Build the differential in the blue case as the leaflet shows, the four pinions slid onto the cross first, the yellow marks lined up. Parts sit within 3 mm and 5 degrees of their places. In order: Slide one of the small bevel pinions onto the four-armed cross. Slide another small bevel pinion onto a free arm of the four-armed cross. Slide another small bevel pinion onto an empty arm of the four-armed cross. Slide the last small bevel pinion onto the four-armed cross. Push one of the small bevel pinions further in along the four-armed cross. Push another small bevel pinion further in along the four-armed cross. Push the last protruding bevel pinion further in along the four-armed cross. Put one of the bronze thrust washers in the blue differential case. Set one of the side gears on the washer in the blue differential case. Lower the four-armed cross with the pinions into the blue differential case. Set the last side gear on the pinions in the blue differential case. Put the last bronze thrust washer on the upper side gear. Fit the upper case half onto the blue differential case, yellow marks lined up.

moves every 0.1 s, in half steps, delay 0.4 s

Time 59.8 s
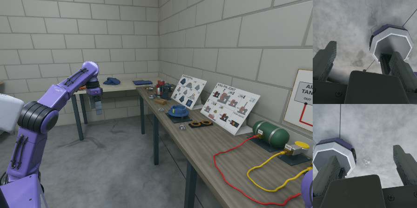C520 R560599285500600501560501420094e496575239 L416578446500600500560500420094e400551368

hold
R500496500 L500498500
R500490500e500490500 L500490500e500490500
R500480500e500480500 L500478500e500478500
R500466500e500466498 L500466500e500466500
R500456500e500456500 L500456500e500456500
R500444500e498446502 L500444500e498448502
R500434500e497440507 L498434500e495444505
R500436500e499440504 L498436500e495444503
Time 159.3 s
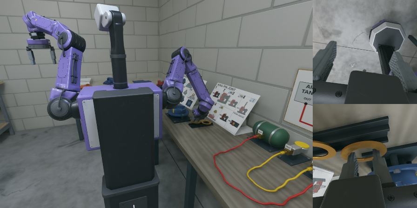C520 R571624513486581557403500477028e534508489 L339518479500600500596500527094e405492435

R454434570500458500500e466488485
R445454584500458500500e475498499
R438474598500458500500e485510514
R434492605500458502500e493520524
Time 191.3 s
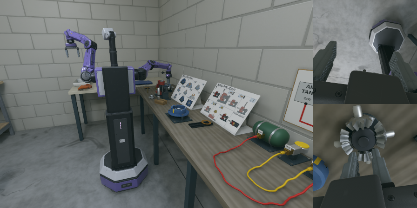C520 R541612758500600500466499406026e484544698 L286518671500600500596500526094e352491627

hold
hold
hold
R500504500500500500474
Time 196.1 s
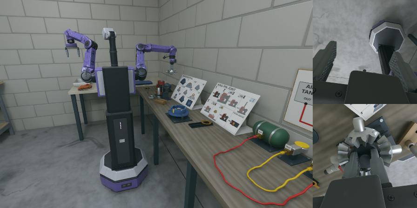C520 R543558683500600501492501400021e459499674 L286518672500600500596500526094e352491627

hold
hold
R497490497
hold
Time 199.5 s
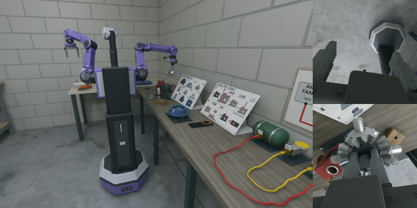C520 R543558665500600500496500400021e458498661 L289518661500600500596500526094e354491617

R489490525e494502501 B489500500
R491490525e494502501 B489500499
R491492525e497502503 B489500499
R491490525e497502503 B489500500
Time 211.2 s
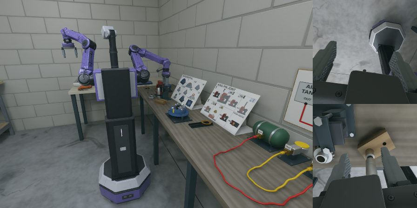C520 R524588652499600500543501410054e447502640 L294518641500600500597500526094e360491597

R447498549e482496475
R469498527500498500500e508486472
R475500518e513482468
R448500532500496502503e488494472
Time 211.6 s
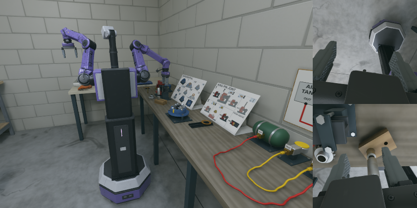C520 R522588654500600500544500410057e452493628 L295518641500600500597500526094e360491597

R413504552500496502505e474498469
R388508568500494500500e481496463
R384520569500494500503e495492470
R393540563502494500500
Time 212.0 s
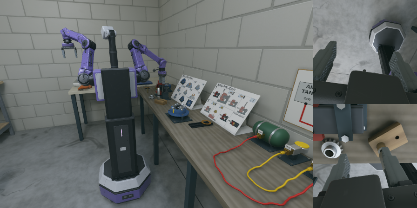C520 R515588661500600500546500411057e451492624 L294519641500600500597500526094e360491597

R410566553502494502503
R424594544500494502500
R435608537500494502500e511520565
R447600528500494502500
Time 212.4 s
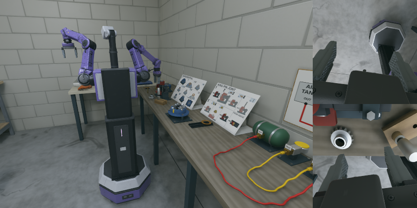C520 R499589670501600500548499412065e448492619 L294518641500600500597500526094e360491597

R464576521
R480544511
hold
R498506500
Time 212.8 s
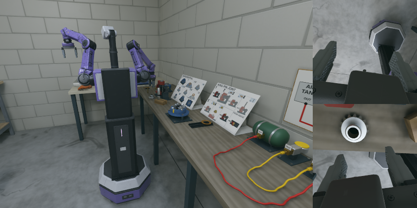C520 R485602678501600500551499414068e447494625 L294518641500600500597500526094e360491597

hold
hold
hold
hold
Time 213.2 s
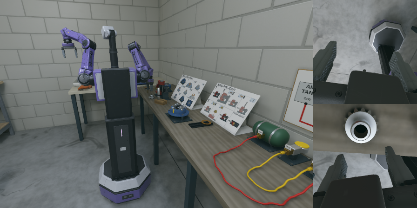C520 R481612680500600500552500415068e448496632 L294518641500600500597500526094e360491597

hold
R502502502
hold
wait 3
R512526508500500500496
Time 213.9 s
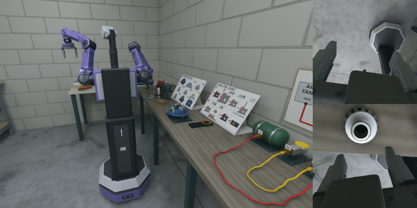C520 R481612680500600500552500415068e449496632 L294518641500600500597500526094e360491597

R522552516
R532576522
R532582522
R522570516
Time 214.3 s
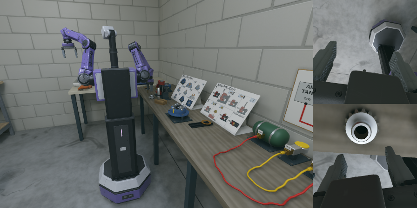C520 R481612681500600500552500415068e449497632 L294518641500600500597500526094e360491597

R512554508
R502536502
R500526500
hold
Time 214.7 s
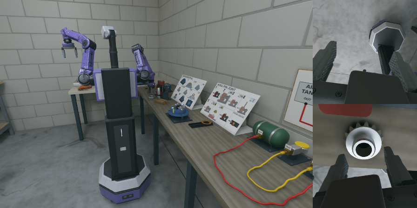C520 R486624684499600500552500415064e455501642 L294518641500600500597500526094e360491597

hold
R500502500
hold
R500500498500500500460
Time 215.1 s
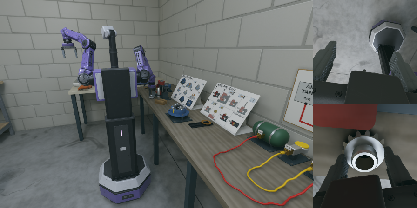C520 R486630685500600500552500415064e458505648 L294518641500600500597500526094e360491597

R500500498500500500460
R500500500500500500460
R500500500500500500490
R500500500500500500490
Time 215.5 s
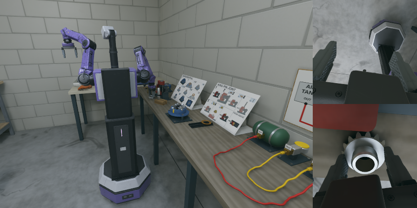C520 R486631685500600500552500415064e459505649 L294518641500600500597500526094e360491597

R500500500500500500490
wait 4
R500466500
R500432500
R500390502500498500500e455456428
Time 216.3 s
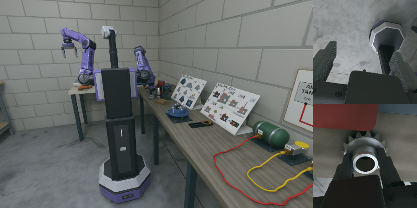C520 R486631685500600500552500415043e459505649 L294518641500600500597500526094e360491597

R498362500
R498350500500496498500
R500346502
R503348503500496500500
R501350506
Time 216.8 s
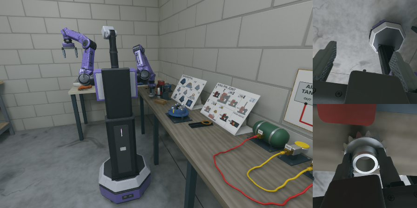C520 R487623685500600500553500415043e456501643 L295518642500600500597500526094e360491597

R501360514500496500500
R499376525e496488464
R500414543
R498452556500498500500
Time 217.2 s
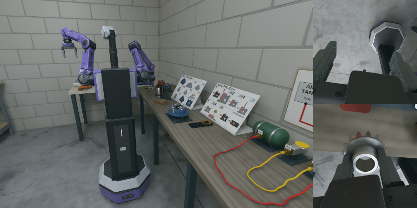C520 R486599685500600500554500416043e449494628 L294518641500600500597500526094e360491597

R498482546
R498494527
hold
hold
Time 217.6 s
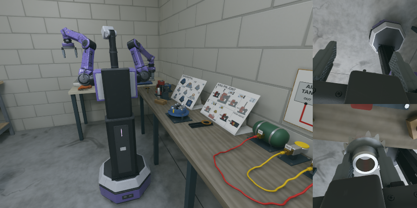C520 R486578688500600500556500417043e449492620 L294518641500600500597500526094e360491597

hold
R500496500
B498500500
B494500500
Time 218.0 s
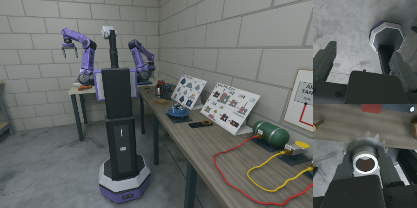C520 R486576695500600499556500417043e450492624 L295518642500600500597500526094e360491597

B486500500
R501494494 B478500501
B471500501
B464500502
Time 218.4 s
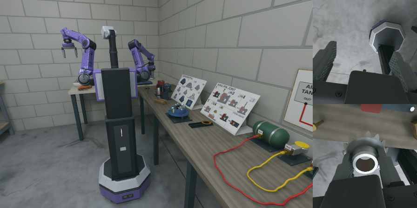C520 R486576695500600500556500417043e450492624 L294518641500600500597500526094e360491597

B457500502
B451500502
B446500502
B441500502
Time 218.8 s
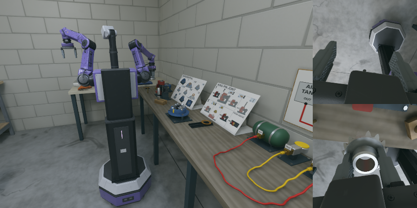C520 R488576687500600500556500417043e453492616 L296518633500600500596500526094e362491589

B437500502
B433500502
B430500502
B428500502
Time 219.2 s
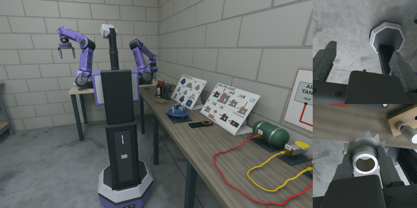C520 R493577668500600500557500418043e458492597 L301518614500600500596500527094e367491569

B426500503
B426500503
B426500503
B427500502
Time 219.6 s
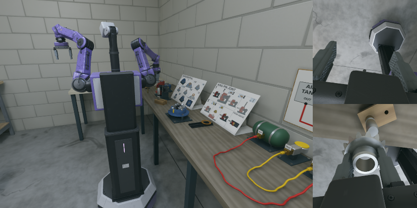C520 R500576641500600500557500418043e465492570 L309518586500600500596500527094e375491542

B428500502
B431500502
B435500503
B439500502
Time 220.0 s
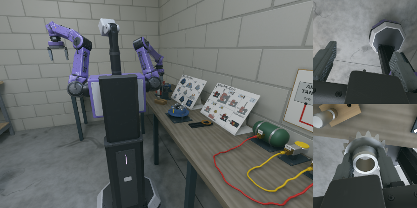C520 R507576611500600500558500418043e473492540 L317518554500600500596500528094e383491511

B443500502
B448500502
B454500502
B460500501
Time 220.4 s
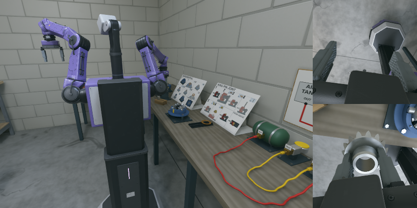C520 R515576583500600500558500419043e481492512 L325518525500600500596500529094e391491483

B467500501
B474500501
B482500501
B489500500
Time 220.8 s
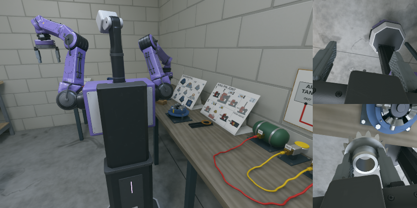C520 R521576562500600500559500419043e487492491 L331518503500600500596500529094e398491461

hold
hold
hold
hold
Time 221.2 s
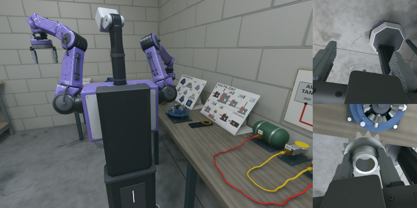C520 R524576551500600500559500419043e490492480 L334518491500600500596500529094e401491450

hold
hold
hold
hold
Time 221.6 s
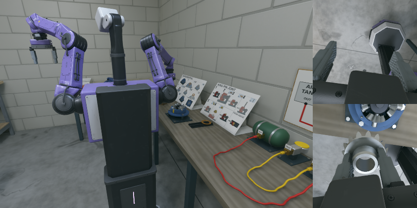C520 R524576551500600500559500419043e491492479 L334518491500600500596500529094e401491449

R517510492500502500500
R537524481
R559540472500504500500
R573550469502504500500
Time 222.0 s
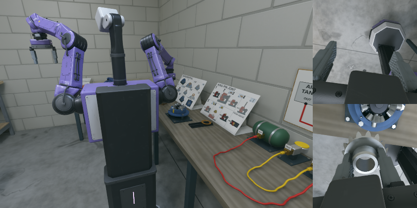C520 R524576550500600500559500419043e491492479 L334518491500600500596500529094e401491449

R578558472502504500500
R577560478500504500500
R565554487
R551544497
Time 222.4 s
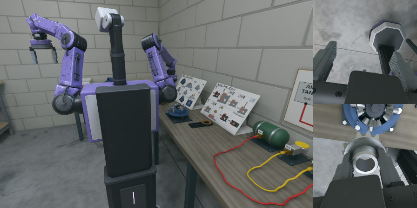C520 R529580548500600500558500419043e493492480 L334518491500600500596500529094e401491449

R531526501
hold
hold
hold
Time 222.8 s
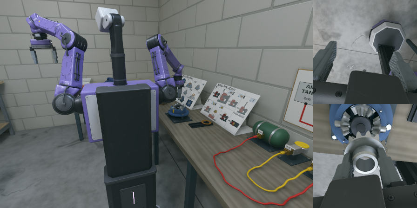C520 R541590545499600500556500417043e500493485 L334518491500600500596500529094e401491449

hold
hold
hold
hold
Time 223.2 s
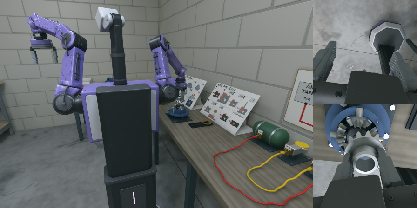C520 R545594545500600500556500417043e503494488 L334518491500600500596500529094e401491449

R498496498
hold
hold
hold
R500512516502502500500
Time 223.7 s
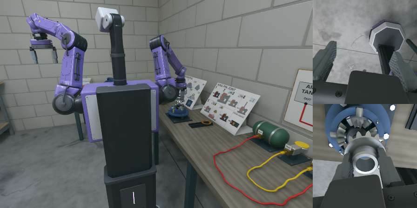C520 R545594545500600500556500417043e503494488 L334518491500600500596500529094e401491449

R499528531
R499542533
R499544523
R500538508
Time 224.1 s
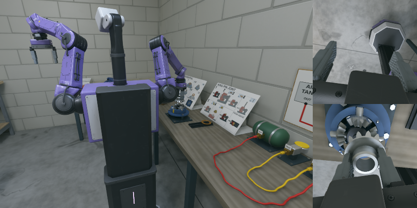C520 R545594545500600500556500417043e502494488 L334518491500600500596500529094e401491449

R500528500
R499520496
R500514498e496508511
hold
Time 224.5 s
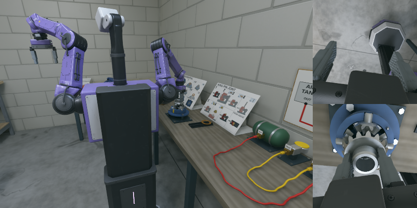C520 R545601550500600501555501417043e504496494 L334518491500600500596500529094e401491449

hold
hold
hold
R500498498500500500513
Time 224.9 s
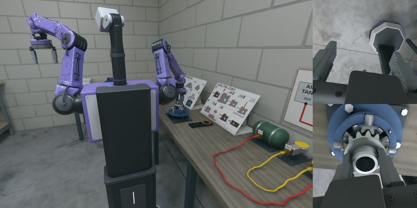C520 R545605550500600501555501417043e505498496 L334518491500600500596500529094e401491449

hold
R498496498
R498494498
R500482500
R502464500
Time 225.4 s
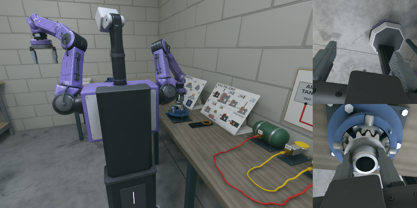C520 R545605550500600501555501417045e505499497 L334518491500600500596500529094e401491449

R510432491500504500500
R520406481500508500506
R541400462500516500500
R561414445500522500505
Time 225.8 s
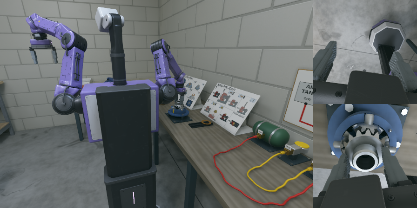C520 R545604550500600501555501417056e504498496 L334518491500600500596500529094e401491449

R584444426498526500500e506484470
R598472416498528500504e508494490
R603492411498528500500e510504510
R603504411500528500505e519506518
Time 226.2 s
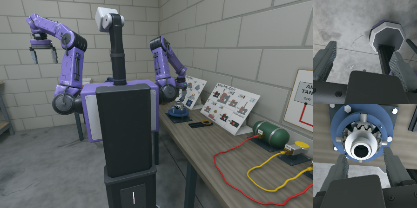C520 R548591548500600501552501415062e503494489 L334518491500600500596500529094e401491449

R596518415498528498500
R587536423498528498504
R573562434498530498500
R562586447500530498505
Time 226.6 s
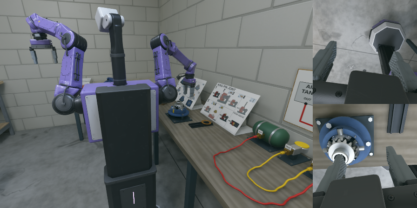C520 R563584535500600501538501408071e505492486 L334518491500600500596500529094e401491449

R548608458500528498500
R538620467500528498500
R527612475500524498500
R518592481500520498500e549536536
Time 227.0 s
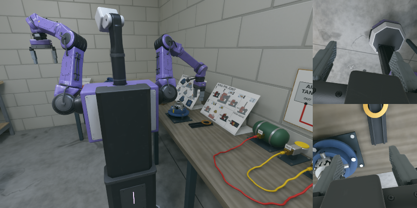C520 R577589522499600500523500403080e512493489 L334518491500600500596500529094e401491449

R512556489
R505528495500506500503
R502508498500502500500
hold
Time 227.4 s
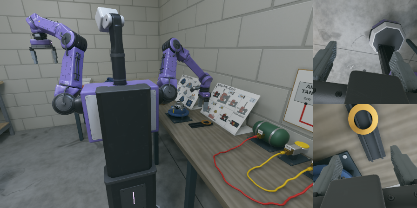C520 R585607516500600500507500400085e523498496 L334518491500600500596500529094e401491449

hold
hold
hold
hold
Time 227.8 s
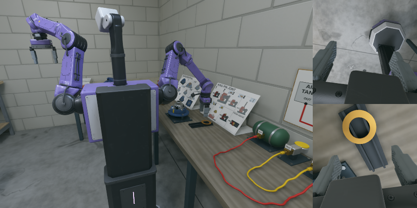C520 R586614515500600500502500400088e527501499 L334518491500600500596500529094e401491449

R515526505500498500500
R530552507500496500500
R543576509500494500500
R543582509
R532572507
R517558504502498498500
